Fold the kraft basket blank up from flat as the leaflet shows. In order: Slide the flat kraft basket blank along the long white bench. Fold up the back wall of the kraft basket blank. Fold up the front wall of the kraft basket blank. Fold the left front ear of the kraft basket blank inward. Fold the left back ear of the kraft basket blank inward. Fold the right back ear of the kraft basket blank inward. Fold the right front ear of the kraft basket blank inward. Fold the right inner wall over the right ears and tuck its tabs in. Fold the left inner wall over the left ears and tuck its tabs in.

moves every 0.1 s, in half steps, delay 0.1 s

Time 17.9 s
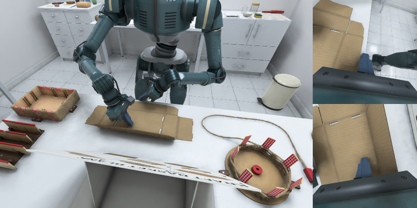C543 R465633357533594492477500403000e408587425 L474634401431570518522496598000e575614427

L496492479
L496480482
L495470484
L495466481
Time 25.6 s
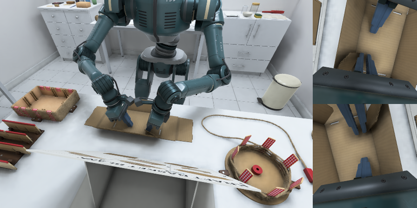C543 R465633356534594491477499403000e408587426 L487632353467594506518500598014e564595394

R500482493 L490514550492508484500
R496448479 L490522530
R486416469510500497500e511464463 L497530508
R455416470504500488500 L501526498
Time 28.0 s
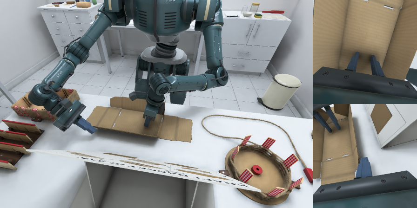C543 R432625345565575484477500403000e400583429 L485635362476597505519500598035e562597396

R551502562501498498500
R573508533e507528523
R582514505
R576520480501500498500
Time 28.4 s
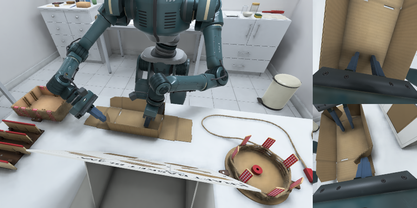C543 R441626358565575484477500403000e395589441 L485635362476597504519500598035e562597396

R558522466
R537520468
R513512480500502500500
R474506511503514502500
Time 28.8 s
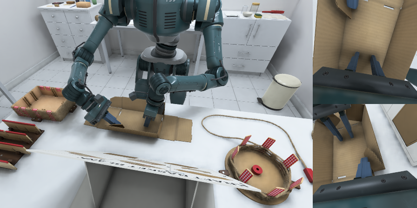C543 R454630353565574485477500403000e402592435 L485635362476597505519500598035e562597396

R441502541508528506500
R431500558511532506500
R439498564511532506500
R445496569511532506500
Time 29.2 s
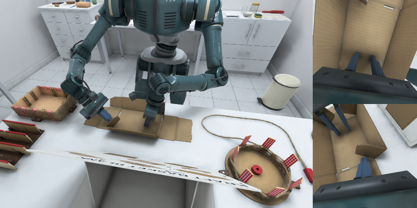C543 R445631360559577478461504408000e394592445 L485635362476597505519500598035e562597396

R450494575511532506500
R458494578511532506500
R468492581512534504500
R478492584512534504500e467462583
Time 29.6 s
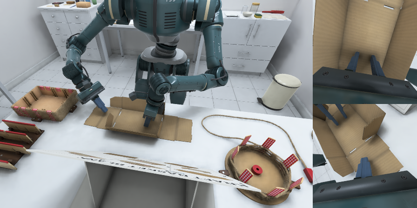C543 R434629377549582469439507421000e382587465 L485635362476597505519500598035e562597396

R491490584511532506500
R511488581511532506500
R530488573512532504500
R556492542512532504500
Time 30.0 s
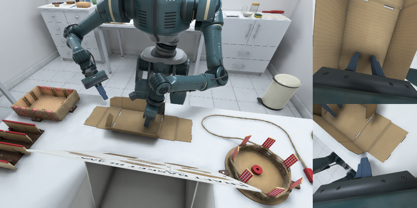C543 R432627396536586464420509441000e376578481 L485635362476597504519500598035e562597396

R566496505511534506500
R536498457511534506500
R498500418511534506500
R498504408511532506500
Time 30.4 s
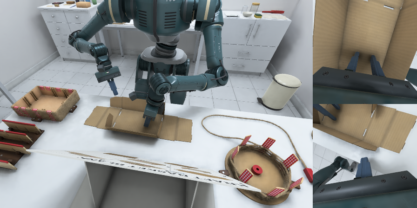C543 R442625397523590463407509463000e382588475 L485635362476597504519500598035e562597396

R519504416511532506500
R549508439511534506500
R572514459511534506500
R575522484511532506500e567522433
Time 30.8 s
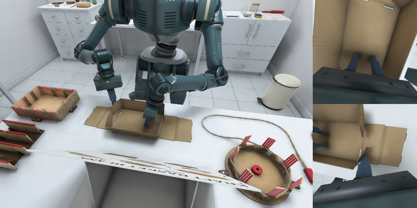C543 R447626380510594466401507489000e396598454 L485635362476597505519500598035e562597396

R572526502509532504500e546506442
R547520511511534506500e532496454
R522512507509530504500e518488463
R487500475503518502500e485464463
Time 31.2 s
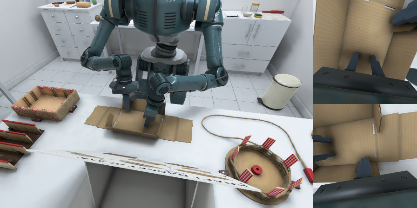C543 R460630379497596472401502515000e407600441 L485635362476597505520500598035e562597396

R453492446499506502500e463452469
R427486447497500500500e455458493
R415486463494498501500
R407488477494500501500
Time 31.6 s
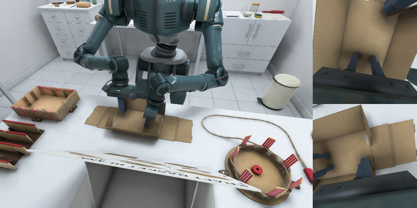C543 R452629371493596473403500523000e401592436 L485635362476597505520500598035e562597396

R403492489494500501500
R404496494494500501500
R404502497494500501500
R404510497496500502500
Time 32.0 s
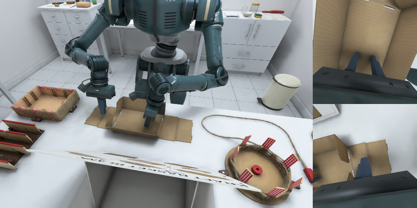C543 R431626368493595468403500523000e390586445 L485635362476597504520500598035e562597396

R409516494496500502500
R427518490494500501500
R450516490493500502500
R473510492
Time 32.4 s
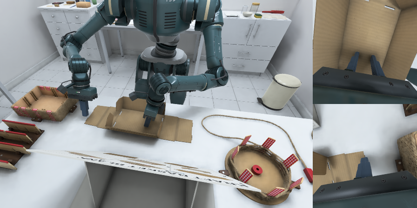C543 R412629367492593465403501523000e382582454 L485635362476597504520500598035e562597396

R492504497
R498500499
hold
R501504498
R507522498502502504500
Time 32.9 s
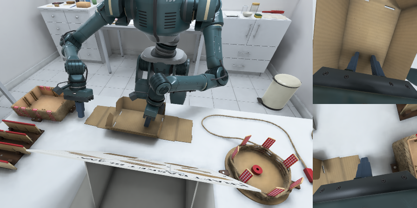C543 R408630367491593463403500523000e382581455 L485635362476597504520500598035e562597396

R515538497502502507500
R522528494
R526512492
R528504493
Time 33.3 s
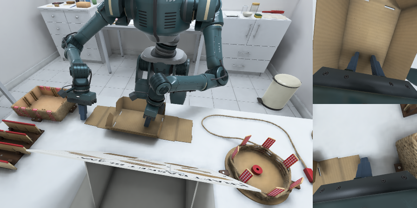C543 R410633366487592464403496525000e384584453 L485635362476597504520500598035e562597396

R524494495
R524482495 L500518500
R522472494
R525468494
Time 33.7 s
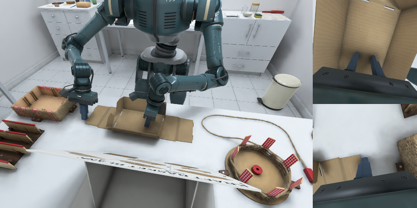C543 R412631366486592465403495525000e384584452 L486635362477597505520500598035e562597395

R528466493
R532470494
R536474492
R537480491
